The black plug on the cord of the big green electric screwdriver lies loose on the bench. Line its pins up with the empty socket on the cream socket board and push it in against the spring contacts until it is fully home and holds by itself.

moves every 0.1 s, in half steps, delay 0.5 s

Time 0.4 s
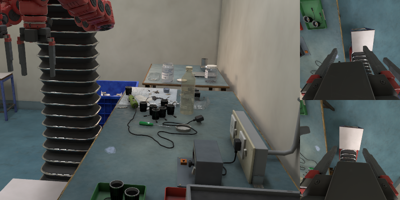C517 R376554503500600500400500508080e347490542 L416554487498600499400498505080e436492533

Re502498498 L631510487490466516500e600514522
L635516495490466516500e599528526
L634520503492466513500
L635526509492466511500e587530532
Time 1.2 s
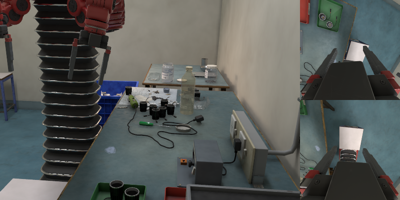C517 R376554503500600500400500508080e347490543 L457556478479597485408475470080e468496536

L622538547495468505500e568540551
L619540553496468503500
L616540560498470502500
L613540566498470502500
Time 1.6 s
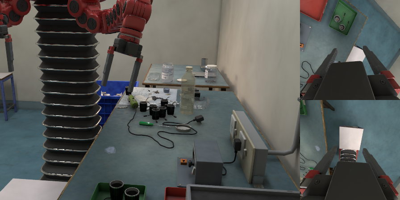C517 R376554503500600500400500508080e347491542 L481562480476595477418468453080e483501543

Re504498497 L608542573498470502500e555520561
Re502498498 L605546580500470502500e552506565
L601546586502472500500e550504567
Re503504495 L598548591502472498500e544518566
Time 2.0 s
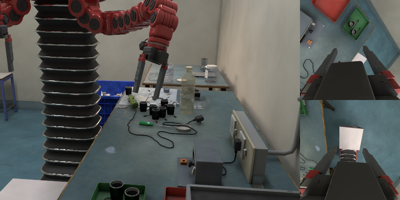C517 R376554503500600500400500508080e347491542 L506570490479593470431464437080e498509555

L592546594502472498500
L589544596502472498500
L582548603504472499500
L576548608506474497500
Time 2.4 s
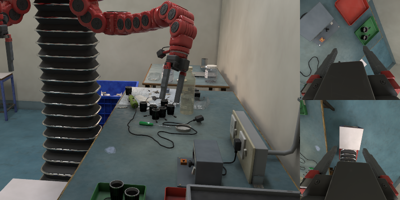C517 R376554503500600500400500508080e347491542 L523577501483593467442463427080e506512564

L573546613506474497500
L567544616506474497500
L562544620508474497500e523508571
L556544623508474497500
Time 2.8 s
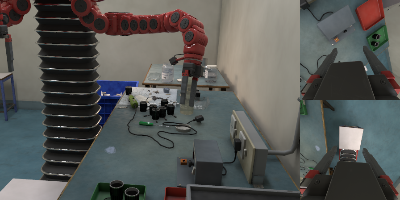C517 R376554503500600500400500508080e347491542 L541587519490593466457465417080e515517580

L553542626510476497500
L545542629510476497476
L539540630512476496500
L535538632511476494500
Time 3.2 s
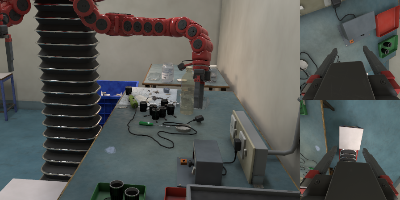C517 R376554503500600500400500508080e347491542 L554596539496595468470468410080e519521593

L528538635512478496500
L526534638512478496500
L518532639514478496500
L514530639514478496500
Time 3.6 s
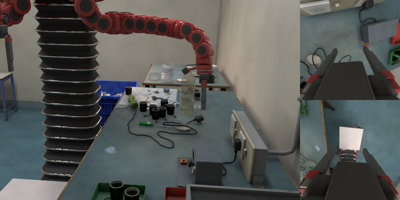C517 R376554503500600500400500508080e347491542 L562603558501596473482473405078e521521602

L504530641516480498500
L502526641516480496500e503494548
L496522638518482497500e498490545
L495518630516482496500e498492543
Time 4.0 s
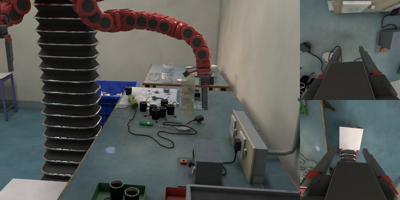C517 R376554503500600500400500508080e347491542 L568610582507598480495480402056e523520614

L488516609514486498500
L490510586512488498500
L490506558
hold
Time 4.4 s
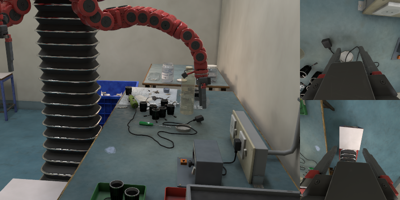C517 R376554503500600500400500508080e347491542 L569616606511599489507488401056e524518624

hold
L498496502502500500500
hold
hold
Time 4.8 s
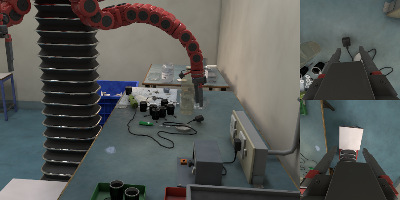C517 R376554503500600500400500508080e347491542 L568619625512599498515496401056e523517631

L500506500
L502518502500500502500
L504542499499500504500
L508564499497498508500
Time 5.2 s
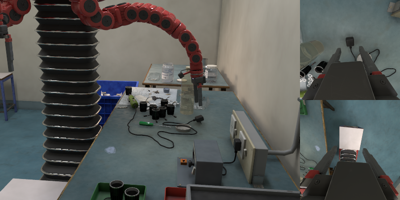C517 R376554503500600500400500508080e347491542 L568619627513599499516497401056e523516632

L504582499497498510500
L507584503
L503572504
L500554502e483582494
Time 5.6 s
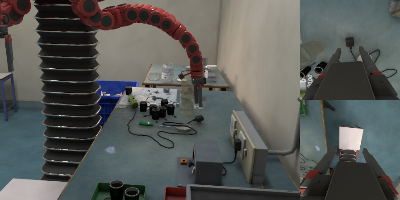C517 R376554503500600500400500508080e347491542 L568621627512599500516498401056e524517632

L500532502
L498516502
hold
hold
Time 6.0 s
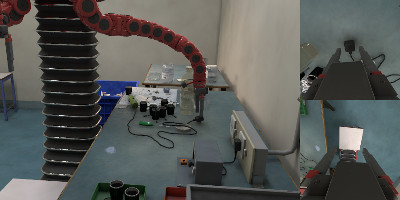C517 R376554503500600500400500508080e347491542 L570635627506600498517498401056e525535633

hold
hold
hold
hold
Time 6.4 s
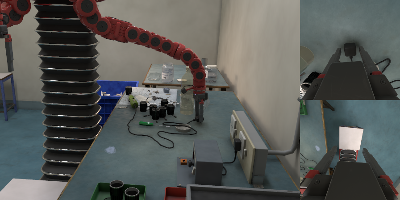C517 R376554503500600500400500508080e347491542 L570641627507600499517497401056e523546633

L496496503
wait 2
L496496503
hold
L498496502
hold
